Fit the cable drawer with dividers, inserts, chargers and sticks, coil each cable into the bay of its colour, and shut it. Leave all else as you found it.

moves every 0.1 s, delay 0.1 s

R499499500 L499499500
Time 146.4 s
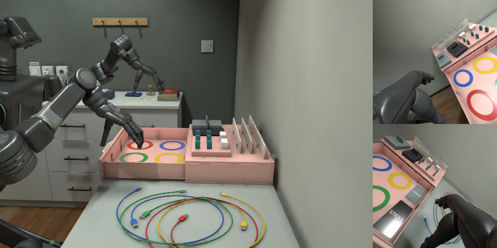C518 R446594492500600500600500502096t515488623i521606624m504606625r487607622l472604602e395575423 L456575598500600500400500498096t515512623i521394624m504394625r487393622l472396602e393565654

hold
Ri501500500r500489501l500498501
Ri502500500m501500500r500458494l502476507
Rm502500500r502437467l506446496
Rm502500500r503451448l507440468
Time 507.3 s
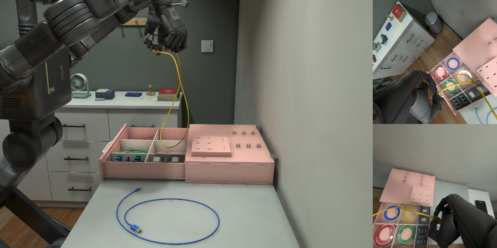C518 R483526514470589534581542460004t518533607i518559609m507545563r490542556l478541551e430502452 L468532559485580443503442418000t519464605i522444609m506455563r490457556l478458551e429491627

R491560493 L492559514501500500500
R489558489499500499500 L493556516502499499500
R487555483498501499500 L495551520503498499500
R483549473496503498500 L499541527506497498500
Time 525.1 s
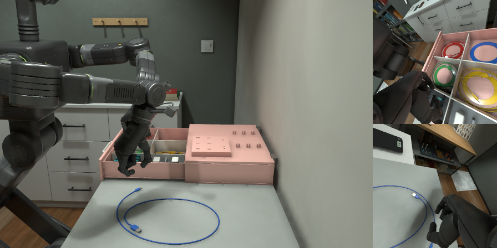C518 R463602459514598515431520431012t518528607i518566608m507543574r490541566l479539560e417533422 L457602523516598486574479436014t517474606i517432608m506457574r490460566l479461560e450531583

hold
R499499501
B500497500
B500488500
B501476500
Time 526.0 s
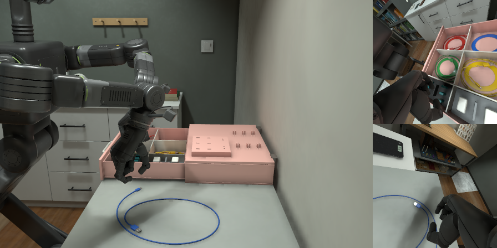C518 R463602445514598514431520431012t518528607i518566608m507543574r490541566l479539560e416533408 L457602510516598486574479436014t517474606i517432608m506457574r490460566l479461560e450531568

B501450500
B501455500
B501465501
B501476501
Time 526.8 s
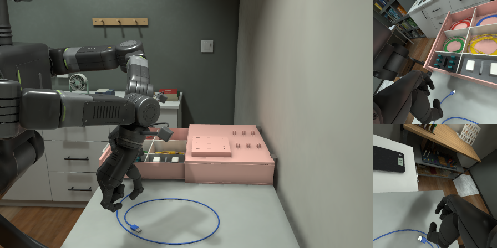C518 R462603417514598515431520431012t518528607i518566608m507543574r490541566l479539560e416533381 L456602481516598486574479436014t517474606i517432608m506457574r490460566l479461560e449531542

L499499498500501500500
hold
hold
hold
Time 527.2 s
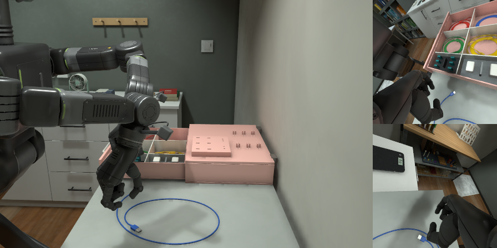C518 R462602417514598515431520431012t518528607i518566608m507543574r490541566l479539560e416533381 L456602481516598486574479436014t517474606i517432608m506457574r490460566l479461560e449531541

hold
hold
hold
R499505500 L499507500502500502500t500499500i500502500e500513495
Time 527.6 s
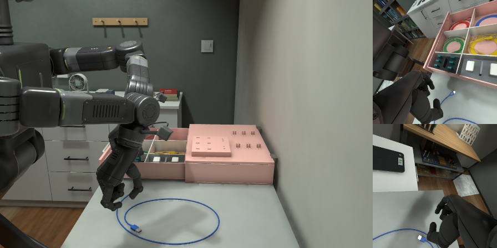C518 R462602417514598515431520431012t518528607i518566608m507543574r490541566l479539560e416533381 L456602482516598486574479436014t517474606i517432608m506457574r490460566l479461560e449531541

R499513500 L500517500504500504500i500501499e500528490
R499523501 L500531500507500508500t500496499i500504498m500500499r500500499l500500499e497545483
R500528501 L501538500508500510500t500496500i500503500m500500501r500500501l501500500e493552477
R499526501 L500536500508500509500t500498499i500503499m500499500r499500500l500500499e490543476
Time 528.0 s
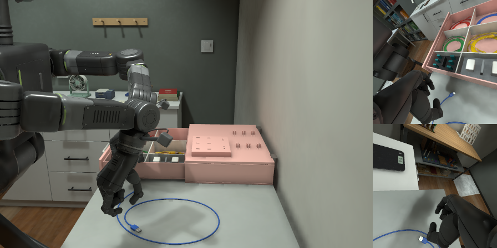C518 R462607417514598515431520431012t518528607i518566608m507543574r490541566l479539560e417535381 L456608481510599491575487435011t517472606i517434607m506457574r490460565l479461560e448540538

R499519501500499499500 L500526500506500506500t500501501i500501501m500500501r500500501l500500501
R499509501 L499512501503500503500t500501500i500502500l500501500
Lt501496499i501505499m500500498r500499498l500500498
Lt500499500i500501500m500499500r500499500l501500500
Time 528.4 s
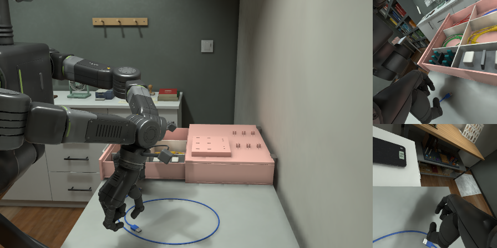C518 R462616417515598515432521430012t518528607i518566608m507543574r490541566l479539560e417539382 L456620481500600500575500434009t517471606i518437607m506457574r490460566l479461560e445553531

L500499501i500499501m500500501l500500501
Lt500501501r500500501l500500501
hold
L499502502
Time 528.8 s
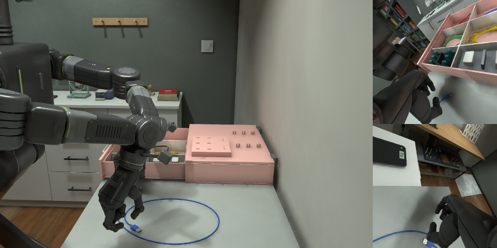C518 R462616417515598515432521430012t518528607i518566608m507543574r490541566l479539560e417539382 L456620482500600500575500434007t517469606i518438608m506457574r490459566l479461560e445553531

L501507503501499500500
L503515505501498500500e496515497
L504522506501498500500e494521497
L503525507
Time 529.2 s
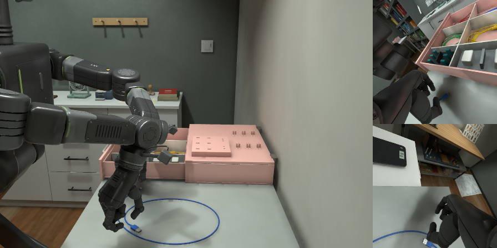C518 R462616417515598515432521430012t518528607i518566608m507543574r490541566l479539560e417539382 L457623482500600501576501435007t518469606i518437608m506457574r490459566l478461560e445555530

L502524505501499500500
L501519503
L500513502
L499506501
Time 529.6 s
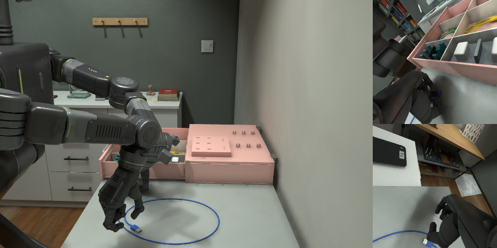C518 R462616417515598515432521430012t518528607i518566608m507543574r490541566l479539560e417539382 L458632484499600502577502437007t518469606i518437608m506457574r490459566l478461560e442562528

hold
hold
Lt500498501i500502501
Lt500495501i500504501
Li500504500
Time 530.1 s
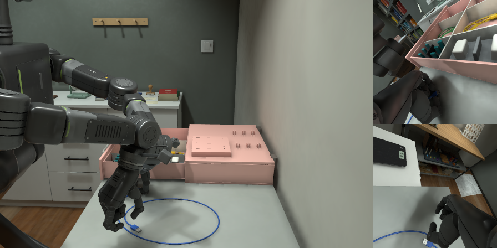C518 R462616417515598515432521430012t518528607i518566608m507543574r490541566l479539560e417539382 L458633484500600502577502437006t518469606i518438607m506457574r490459566l478461560e442562528

L499503501i500505500
Lt500498500i501505500
Lt500502500i500501500
R499499501 Lt501498498i501504498m500500498r500500498l500500498
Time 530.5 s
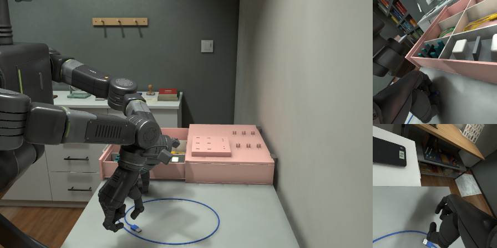C518 R462616417515598515432521430012t518528607i518566608m507543574r490541566l479539560e418539382 L458633484500600502577502437001t518465606i518442607m506457574r490459566l478461560e442562528

Lt501493496i501507496m500500497r500500497l501500497
L499502501t501492496m500500497r500500497
Lt500491497i501508497m500500497r500500497l501499497
Lt501491496m500500497r500500497
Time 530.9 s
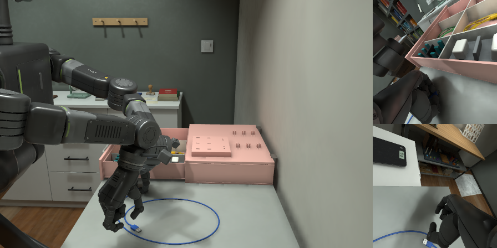C518 R462616417515598515432521430012t518528607i518566608m507543574r490541566l479539560e417539382 L458634484499600502577502437000t518465605i519442606m506457571r490459563l479461557e442562528

Lm500500497r500500497l500500498
Lm500500497r500500497l500500498
hold
L499500501m500500497r500499497l500499498
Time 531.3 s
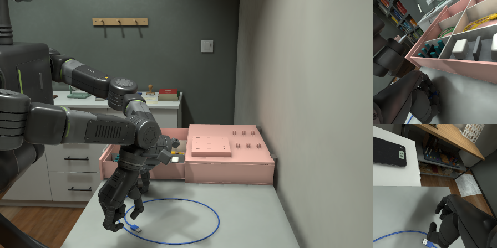C518 R462616417515598515432521430012t518528607i518566608m507543574r490541566l479539560e417539382 L458634484499600502577502437000t518465605i519442607m507457567r490460559l479460554e442562528

L499497501
L498489501499500499500m500500497l500499498
L497478502498500498500t501490496i502509496m500499498r499499499l500499499
R499499504499500501500 L496468503496500496500
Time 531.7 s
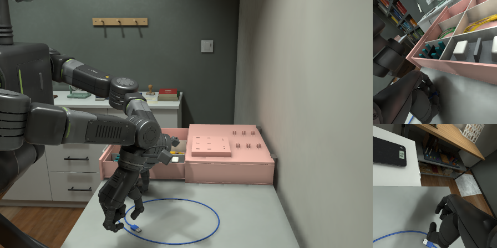C518 R462616417515598515432521430012t518528607i518566608m507543574r490541566l479539560e417539382 L458631484500600501577501436000t518465606i518443607m507457564r490459557l478459551e442562529

R498500509498500502500 L494461506495500494500
R498502519496500504500 L492457507493500492500
R497504528494500505500 L491456507492500491500e511468531
R497505535493500507500 L492462506493500492500e508467525
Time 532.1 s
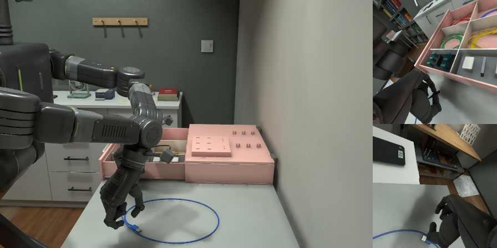C518 R462617421511599511431516430012t518528607i518566608m507543574r490541566l479539560e420540385 L456616485509599494577489437000t518464606i519443608m507456563r490458556l478459551e447554540

R497505537492501507500 L494473505495500494500e505475515
R497505532493501507500e526501537 L496485503
R497503524495500505500e519496529 L498492502499500499500
R498501514497500503500e510495517 L499497501
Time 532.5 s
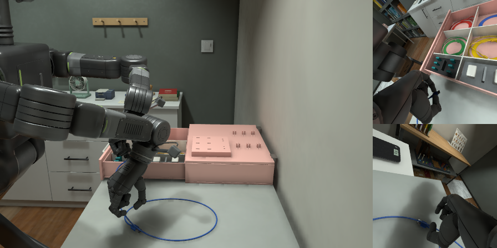C518 R461619435501600501430501429012t518528607i518566608m507543574r490541566l479539560e433541401 L454607487517598488575479438000t518464606i519443608m507456563r490458556l478459551e450543548

R498500507
R499499503
hold
hold
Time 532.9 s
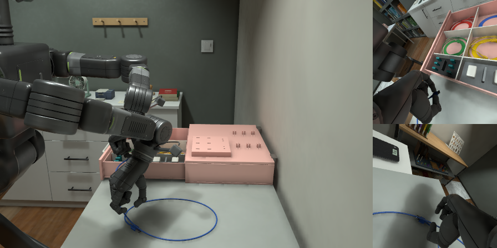C518 R460620437500600500429500429012t518528607i518566608m507543574r490541566l479539560e434541403 L454607487517598488575479438000t518464606i519443608m507456563r490458556l478459551e450543548

R501504499500499500500
R503510497500498500500 Li501510494m500499499r500499499
R505518495499497500500
R506522495499496500500
R504524497
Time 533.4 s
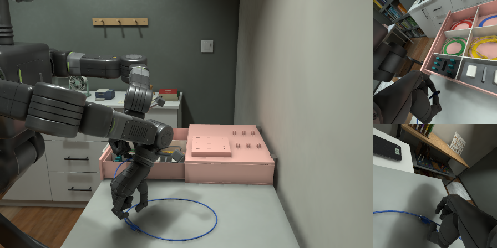C518 R462625435499600499432499427012t518528607i518566608m507543574r490541566l479539560e435544404 L454607487517598488575479438001t518465606i519443608m507455563r490457556l478458551e450543548

R502521499500498500500
R500515500
R500509500
R499504501
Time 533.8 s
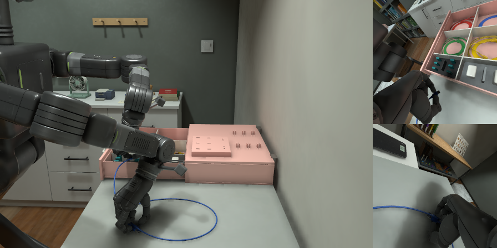C518 R463632434499600499433499426012t518528607i518566608m507543574r490541566l479539560e435548406 L454607487517598488575479438001t518465607i519443608m507455562r490457556l478458551e450543548

hold
hold
Rt500505500i500495500
hold
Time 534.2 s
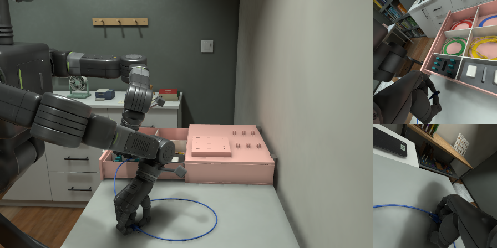C518 R463633434499600499433499425011t518528606i518566607m507543574r490541566l479539560e435548406 L454607487517598488575479438001t518465607i519443608m507455562r490457556l478458551e450543548

hold
Ri501496500
Ri501496500
Rt500501499i500497499l500500499
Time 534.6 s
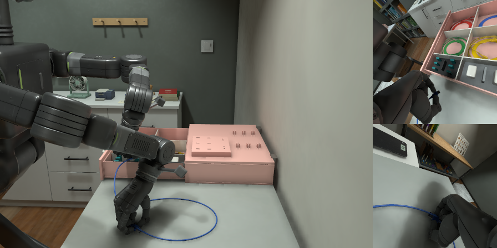C518 R463633434499600499433499425005t518532606i518561607m507543574r490541566l479539560e435548406 L454607487517598488575479438001t518465607i519443608m507455562r490457556l478458551e450543548

Rt501509495i502490495m500500497r500500498l500500498 L499499501
Rt502516491i503484491r500500497l500500497
Rt502518491i503483491m500500497
Rm500500497r500500497l501500497
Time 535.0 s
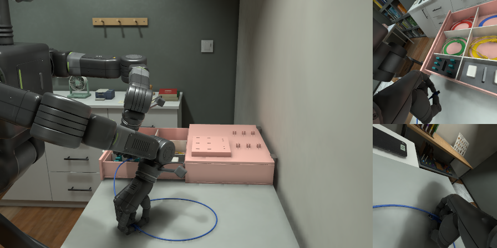C518 R463633434499600499433499425004t518533606i519560607m507543572r490541563l479539557e435548406 L454607487517598488575479438001t518465607i519443608m507455562r490457556l478458551e450543548

Rt502518490i503483490m500500497r500500497
Rm500500497l501501498
Rm500500497r500500497l500500498
hold
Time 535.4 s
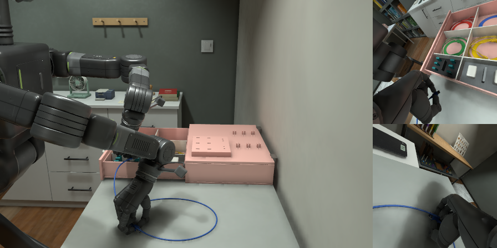C518 R463633434499600499433499425004t518533606i518559608m507544567r491540560l479540554e435548406 L454607487517598488575479438001t518465607i519443608m507455562r490457556l478458551e450543548

R499499501m500500497r499501497l500500498
R499492501
R499483501
R501469498502497498500m500501498r500501499l500501499 L501497501499499499500
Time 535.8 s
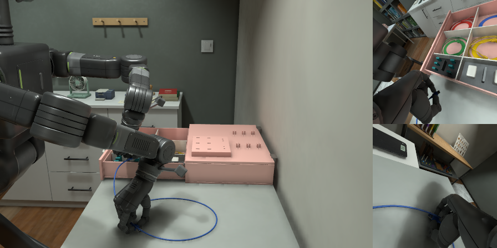C518 R463632434499600499433499425004t518533606i518559608m507544565r490541557l479540552e435548406 L454607487516598488575479438001t518465607i519443608m507455562r490457556l478458551e450543548

R505458493504493496500 L503496500498497497500
R510451487508488494500 L507494499496495496500
R515450482511484492500t502519489i504482489r500501499l500501499 L510491499495494494500
R519451483513481492500 L513484502495493494500
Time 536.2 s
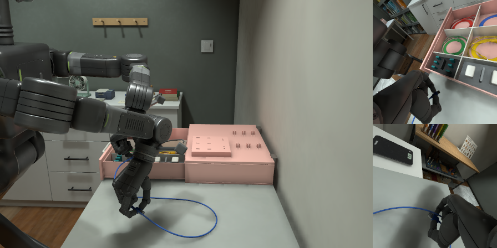C518 R467614430506599509445511417004t518533607i518559608m507545563r490542556l478541551e429536395 L457605486522596485578473443001t518465607i519443608m507455562r490457556l478458551e450542550

R522451487513480493500e479474476 L513477505496493494500
R525451497512480494500e485475486 L512467509496493495500
R527451505510480496500e493480495 L510459514497493495500
R529451511509480497500e500483504 L509452517497493495500
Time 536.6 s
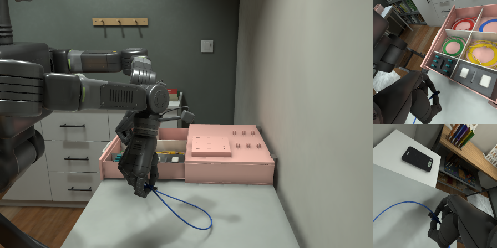C518 R477594428509596528471530409004t518533607i518559608m507545563r490543556l478542551e422526388 L463592489531593482580464452001t518465607i519443608m507455562r490457556l478458551e450534556

R529452513508481498500 L509451518498493496500
R528451515509482498500 L509448518498494496500e495469518
R526451516508483498500 L509449518498494497500
R520451521508486498500 L508449518498495498500e491464514
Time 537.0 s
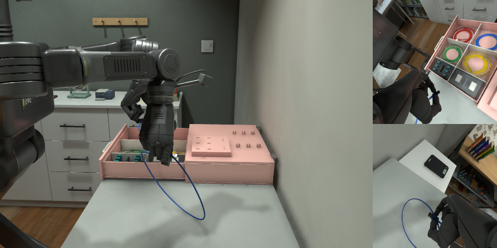C518 R487578433503592539492539408004t518533607i518559608m507545563r490543556l478542551e424522391 L466575495537591482582459460001t518465607i519443608m507455562r490457556l478458551e449526562

R512452528506490497500 L507449518497497499500e488461514
R504453534505495496500 L506450518496500500500e487463513
R499453538505499496500 L505451518496501502500e485465512
R497453540505501496500 L505451518496501502500e483464509
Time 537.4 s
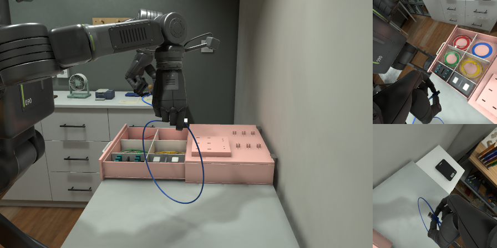C518 R492559444502588547505547412004t518533607i518559608m507545563r490543556l478542551e426515397 L470556501538590479583457464001t518465607i519443608m507455562r490457556l478458551e444512568

R498453540505501496500 L505450518496501502500e483468508
R498453540505501496500 L505451518496502501500e483471506
R497453540505500496500 L505451518496502502500e481469503
R497456539505500496500 L504453516496501502500e481471500
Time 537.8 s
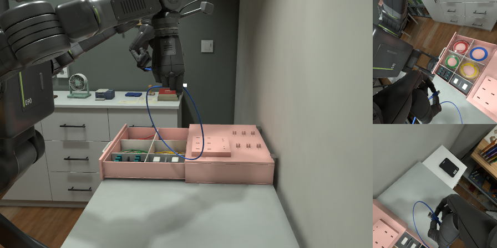C518 R492541460507585553506552415004t518533607i518559608m507545563r490543556l478542551e428507405 L472537508535590474583457465001t518465607i519443608m507455562r490457556l478458551e438499572

R497459535505501496500 L504456515496501501500e484475497
R497468527504501497500 L503466512497501501500e487482496
R498477519 L502476508e492488495
R499489509501500499500 L501488503499500500500
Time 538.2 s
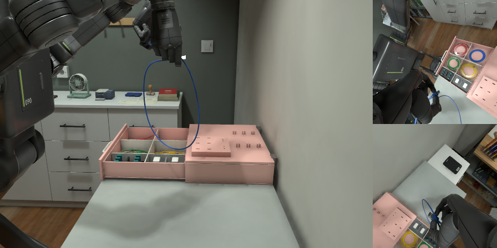C518 R491526472511581557508557418004t518533607i518559608m507545563r490543556l478542551e429500415 L474521513533589469584457466001t518465607i519443608m507455562r490457556l478458551e431489571

hold
R499499499 L499499500
hold
hold
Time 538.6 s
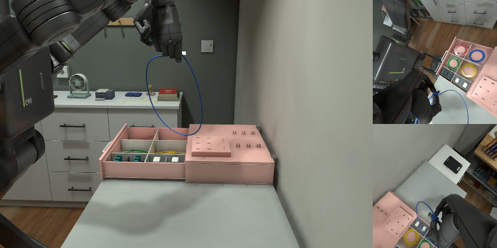C518 R492525474512581558509557418004t518533607i518559608m507545563r490543556l478542551e429498417 L474519514533589468584457466001t518465607i519443608m507455562r490457556l478458551e430488571

hold
hold
hold
hold
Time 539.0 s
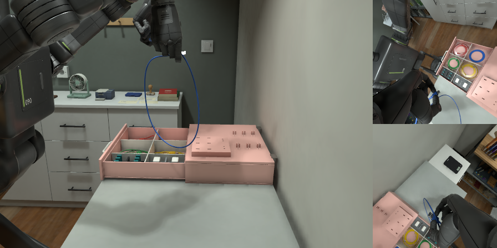C518 R492525474512581558509557418004t518533607i518559608m507545563r490543556l478542551e429498417 L474519514533589468584457466001t518465607i519443608m507455562r490457556l478458551e430487571

hold
R498499500
hold
B500502500
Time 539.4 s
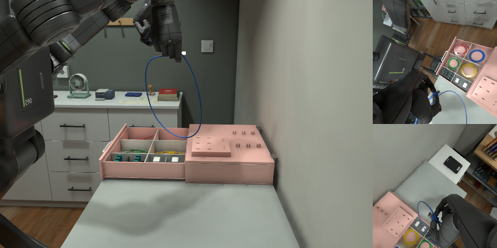C518 R491525474512581558509557418004t518533607i518559608m507545563r490543556l478542551e429498417 L474519514533589468584457466001t518465607i519443608m507455562r490457556l478458551e430488571

B500508499
B499518498
R499499503500500500500 B499528497
B499537496
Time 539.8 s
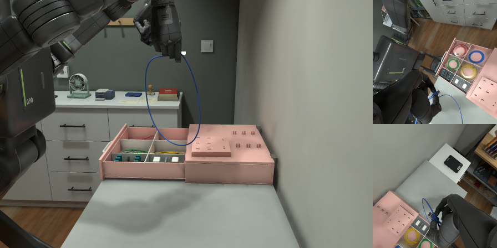C518 R491525476512580558508558419004t518533607i518559608m507545563r490543556l478542551e429498420 L474519516533589469584457465001t518465607i519443608m507455562r490457556l478458551e430488574

B498544496
B498551495
B498557494
B498560493
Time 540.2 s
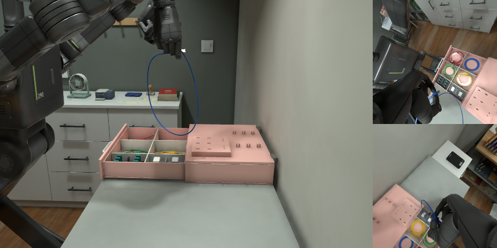C518 R491525496513581558507557418004t518533607i518559608m507545563r490543556l478542551e429498438 L475519536532589468583457465001t518465607i519443608m507455562r490457556l478458551e432488592

B498563493
B498565493
B498566494
B498564494
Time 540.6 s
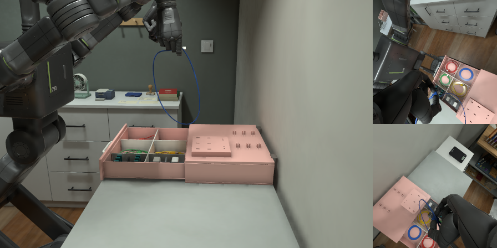C518 R492525520514581558505557418004t518533607i518559608m507545563r490543556l478542551e428499462 L476519561531589467582457463001t518465607i519443608m507455562r490457556l478458551e434488616

B498562494
B498557494
B498551494
B498544495
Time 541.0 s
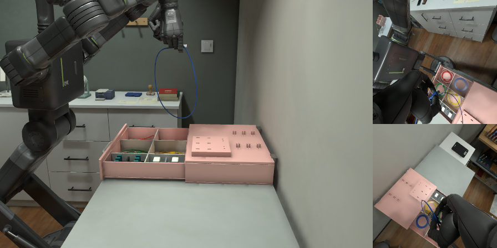C518 R493525544515581557504557418004t518533607i518559608m507545563r490543556l478542551e428499488 L478519585531589466582457462001t518465607i519443608m507455562r490457556l478458551e437488642

B499536496
B499528497
R499499498 B499518498
B500509499
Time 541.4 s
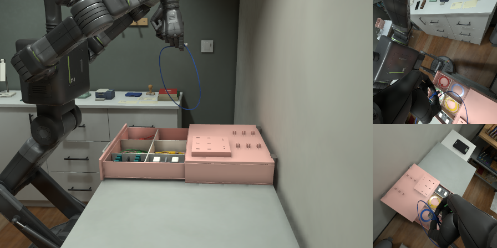C518 R494525558516581557503557418004t518533607i518559608m507545563r490543556l478542551e427499504 L479519599530589466581457461001t518465607i519443608m507455562r490457556l478458551e439487658

hold
hold
hold
hold
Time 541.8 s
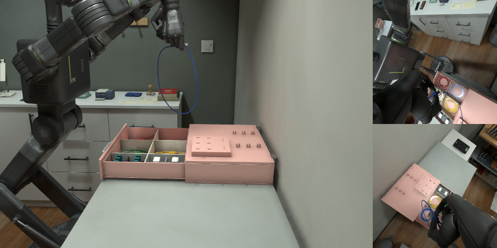C518 R494525557516581557503558418004t518533607i518559608m507545563r490543556l478542551e428499505 L479519598530589466581457460001t518465607i519443608m507455562r490457556l478458551e439487658

hold
hold
hold
hold
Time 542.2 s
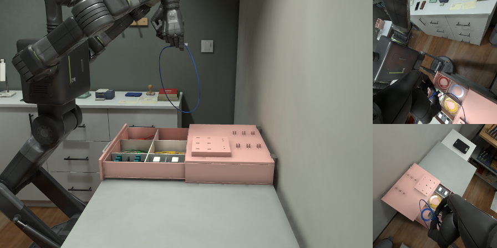C518 R494525558516581557503557418004t518533607i518559608m507545563r490543556l478542551e428499505 L479519599531589466581457461001t518465607i519443608m507455562r490457556l478458551e439487659

hold
hold
hold
hold
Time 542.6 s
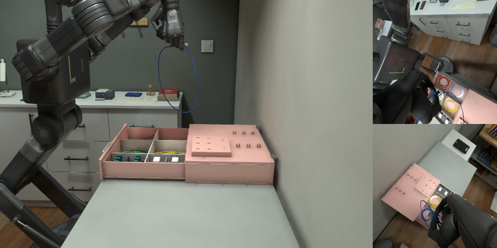C518 R494525557516581557503557418004t518533607i518559608m507545563r490543556l478542551e428499505 L479519599530589466581457461001t518465607i519443608m507455562r490457556l478458551e439488659

hold
hold
hold
hold
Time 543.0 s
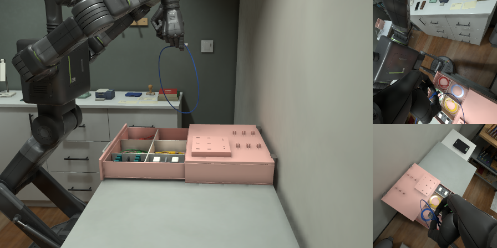C518 R494525557516581557503557418004t518533607i518559608m507545563r490543556l478542551e428499505 L479519599530589466581457461001t518465607i519443608m507455562r490457556l478458551e439488659

hold
hold
hold
hold
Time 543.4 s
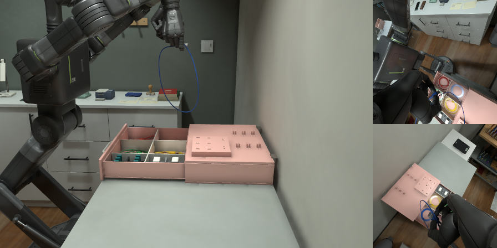C518 R494525557516581557503557418004t518533607i518559608m507545563r490543556l478542551e428499505 L479519599530589466581457461001t518465607i519443608m507455562r490457556l478458551e439488659

hold
hold
hold
hold
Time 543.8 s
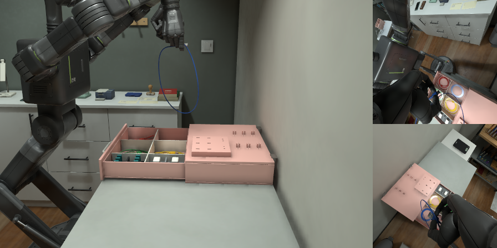C518 R494525557516581557503557418004t518533607i518559608m507545563r490543556l478542551e428499505 L479519599530589466581457461001t518465607i519443608m507455562r490457556l478458551e439488659

hold
hold
hold
B500499500
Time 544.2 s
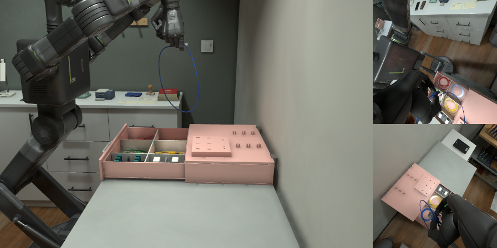C518 R494525557516581557503557418004t518533607i518559608m507545563r490543556l478542551e428499505 L479519599530589466581457461001t518465607i519443608m507455562r490457556l478458551e439488659

B500494500
B500486501
B500478502
B500469503
